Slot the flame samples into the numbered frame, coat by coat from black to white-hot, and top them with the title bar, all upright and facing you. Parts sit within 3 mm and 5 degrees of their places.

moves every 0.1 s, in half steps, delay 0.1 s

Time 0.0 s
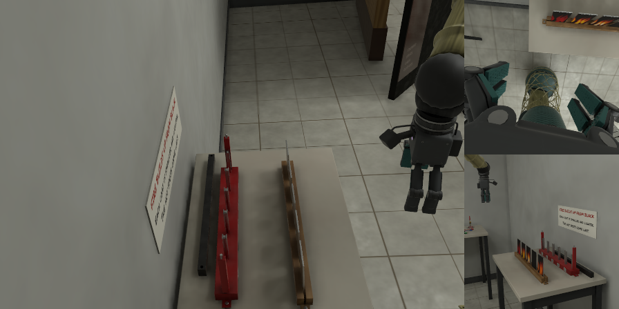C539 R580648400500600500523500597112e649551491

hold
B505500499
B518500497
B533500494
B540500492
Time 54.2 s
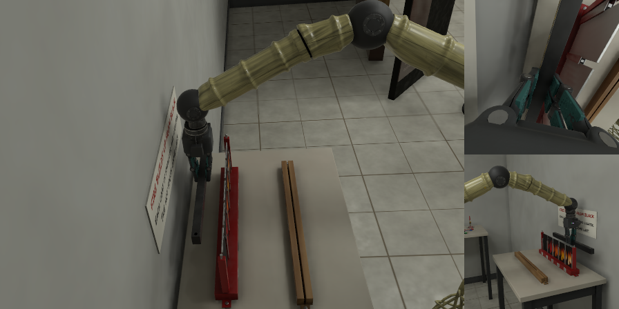C539 R466705492499600499600501500021e579606503

R534420496499482498500e535444520
R551442493500470500500e544440527
R569464489500458500500e549440533
R581482486500450500500e553442540
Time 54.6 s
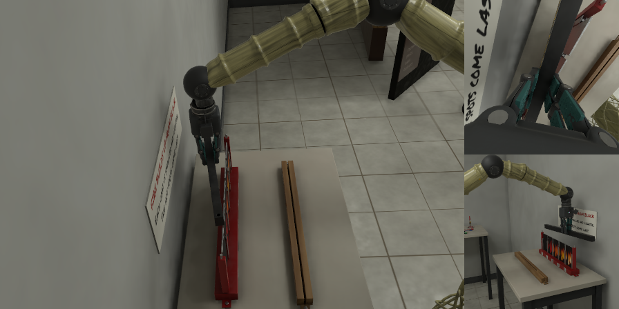C539 R477692490499600500597501522021e589593508

R586492486499448498500e553450544
R588498487499446498500e552460547
R587500488499446498500e550466548
R584500487499448498500e546474548
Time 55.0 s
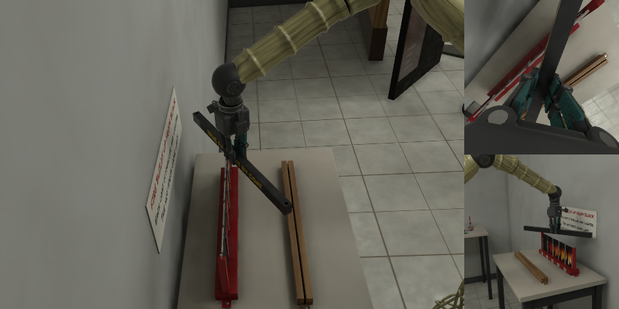C539 R498691487500600500577500564021e601583518

R577500487499446498500e542480546
R568500487499446498500e536488542
R561500486499446498500e531494538
R551500489502446499500e526500536
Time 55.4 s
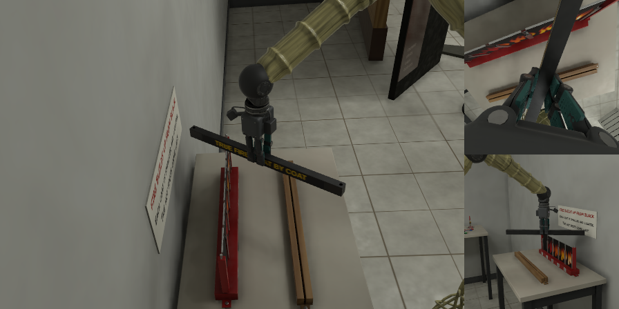C539 R513692484500600500544500590021e610579527

R544500488502448499500
R534500487499448498500
R525498487499446498500
R515498490500446500500e501518527
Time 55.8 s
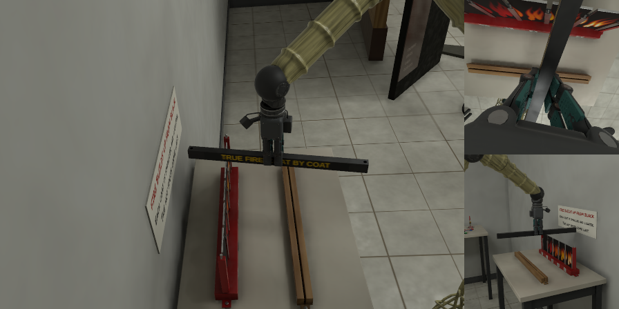C539 R519692482501600501509499600021e613580534

R507500487500448500500e496524527
R496500488500448500500
R488498490500448500500
R480498488500448500500
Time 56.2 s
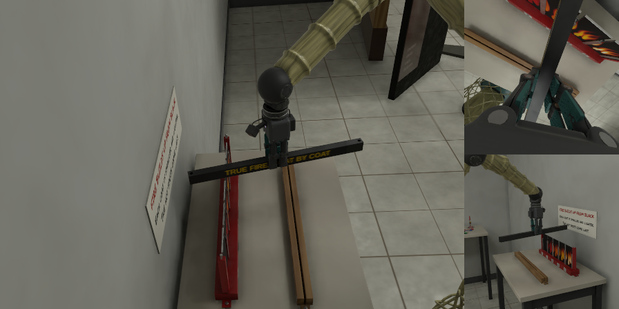C539 R519692480501600501467499595021e612585538

R471500488500448500500e475532504
R462500488500448500500e470538503
R453500489500448500500e467538497
R446500488500448500500e461538491
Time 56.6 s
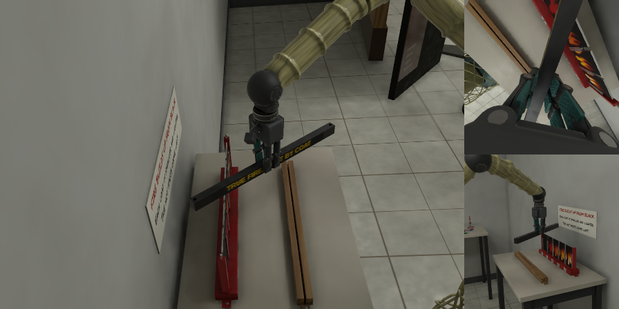C539 R509692477501600501428500570021e605593538

R442500488500448500500e460538485
R438500490501446502500e458538481
R435500489501446502500e459540479
R434500490499448503500
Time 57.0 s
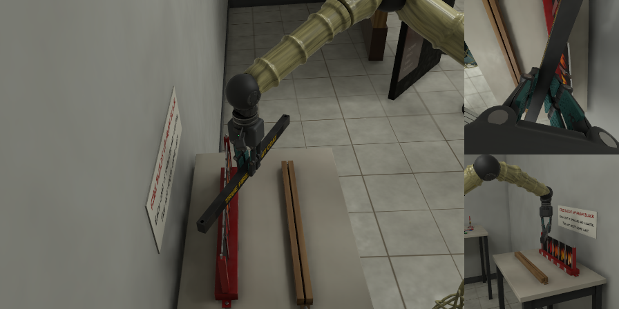C539 R497692475501600502408500539021e596602534

R438504490499452503500
R445508491501460502500
R458512493500468500500
R472514494500478500500
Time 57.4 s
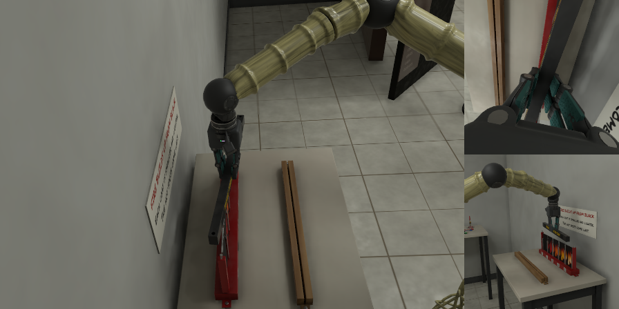C539 R484694473501600501400501506021e588610529

R485514497501488502500
R495510498501494502500e494512501
R499506498
hold
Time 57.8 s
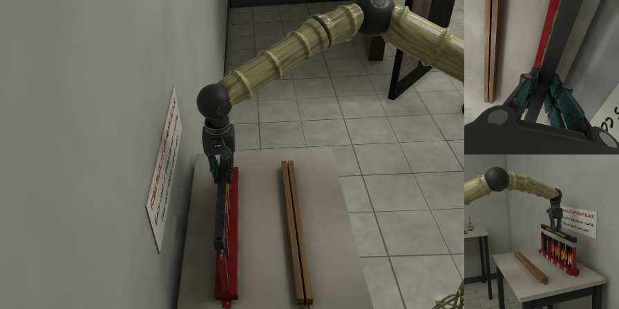C539 R482697473500600502400500501021e586613528

hold
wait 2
R500498500
R501502497500498500500
R500510491
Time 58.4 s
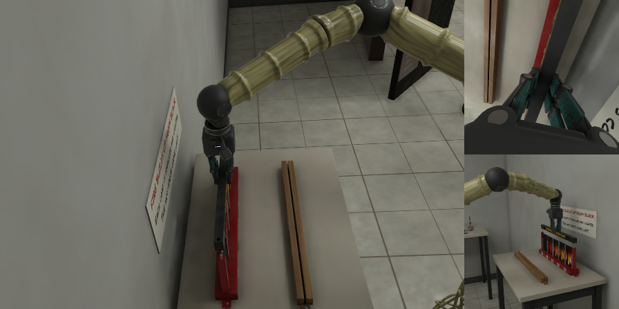C539 R482697472500600502400500501021e586613528

R501514488
R500510491
R501506497
R502506499
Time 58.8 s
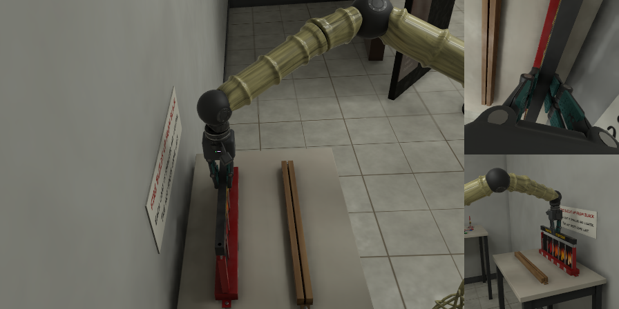C539 R482700471500600502400500501021e585614527

R502510499
R500512500
R500510500
R500510500
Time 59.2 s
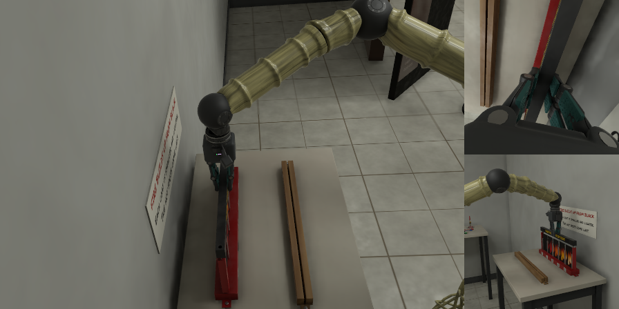C539 R482702471500600502400500501021e585615527

R500510500
R501510497
R501508497
hold
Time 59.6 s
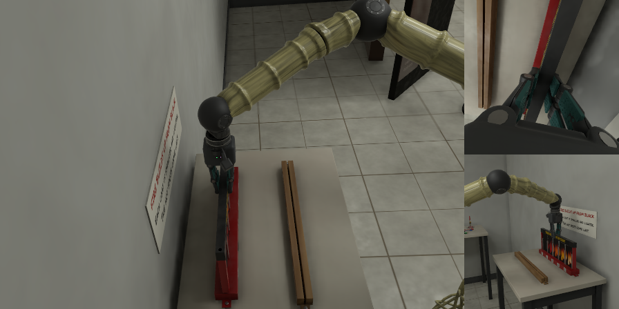C539 R482704471500600502400500501021e584615527

hold
R500502500500500500534
R500496500
R502474499e505496504
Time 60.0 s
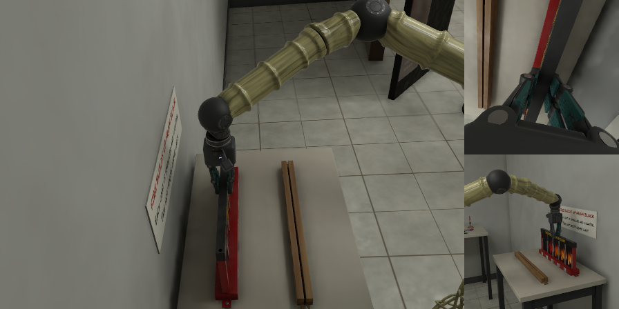C539 R482705471500600502400500501033e584615527

R502446499
R507420501
R518406500
R548416497e540450524
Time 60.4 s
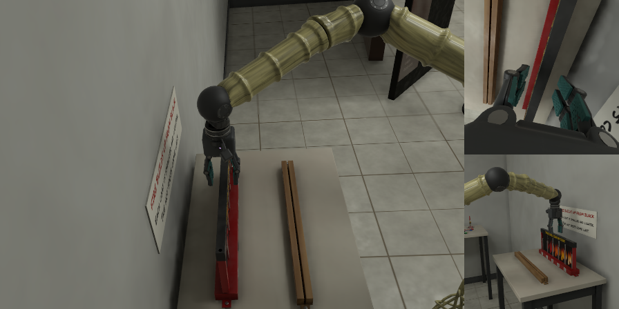C539 R483691471499600502400499501056e588608527

R578438497e552452543
R595458500e558454550
R595472500
R576482498
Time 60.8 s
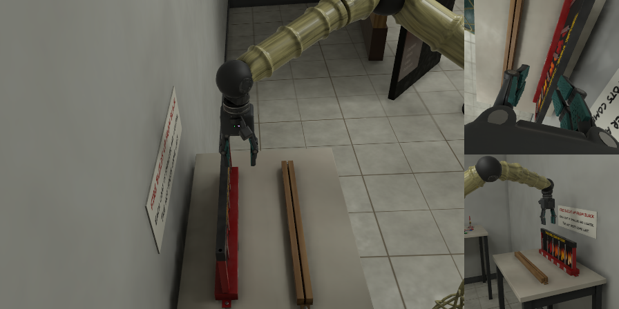C539 R503678470499600502400499501056e601598537

R551490498
R524498499
R506500499
hold
